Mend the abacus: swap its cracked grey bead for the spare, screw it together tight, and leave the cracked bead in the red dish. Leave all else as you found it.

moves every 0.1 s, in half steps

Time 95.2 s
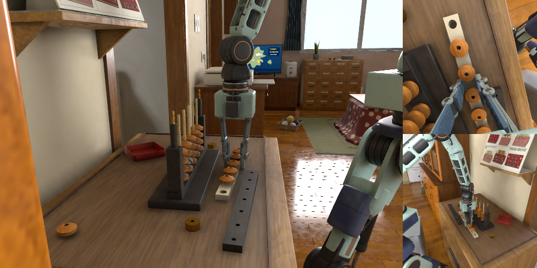C515 R523579454499600500597501476027e562430463

R502502499500500500500
R500500500
hold
hold
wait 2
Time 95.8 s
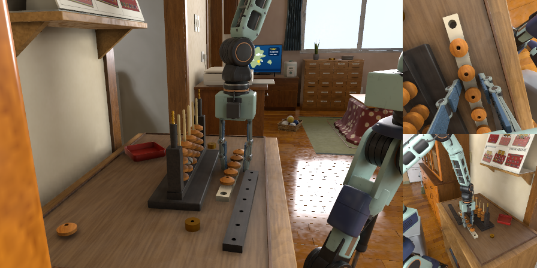C515 R523579454499600500597501476044e562431463

R500480500
R500458500
R501446502
R500442500
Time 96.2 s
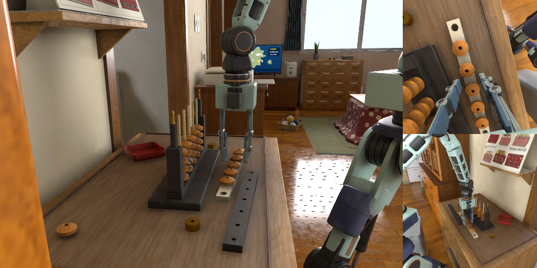C515 R523571454499600500597501476044e567425464

R493434495
R485422488499498498500
R473412478499496498500
R465408471500496500500
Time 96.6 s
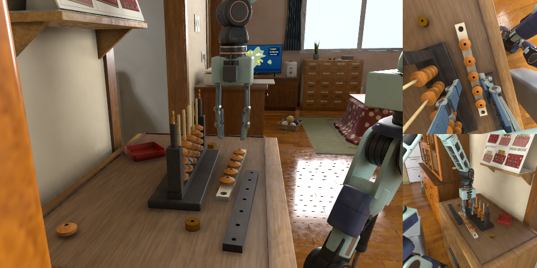C515 R520555452499600500597501477044e575417462

R455408465
R451412462500498500500
R446420458499496498500
R440426455e489504488
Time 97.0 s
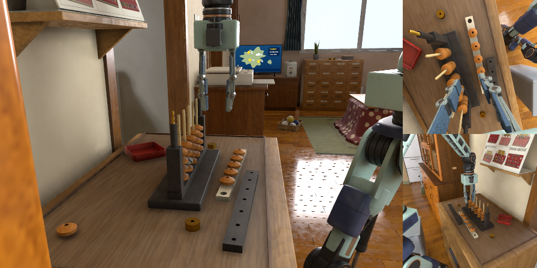C515 R509535444499600501598501480044e579413457

R438446455500498500500e476514488
R441472456500498500500e463522485
R449506459500498500500e455530487
R458536468
